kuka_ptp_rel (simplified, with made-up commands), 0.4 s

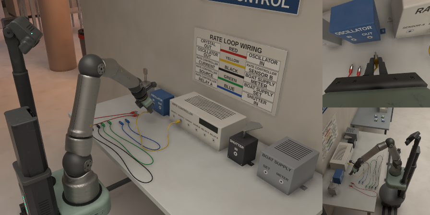R joints -26 17 1 111 -11 22 37, 558 238 67, 49 17 -85, 3 -98 -18, 12. Torso joints 366. Base. Camera -281 -996 846, 53 71 -46, 80 -60 0

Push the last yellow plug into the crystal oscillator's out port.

PTP_REL {A1 -2.55, A2 4.91, A3 -1.32, A4 -5.42, A5 -1.63, A6 0.88, A7 3.74}
GRIP(0.0)
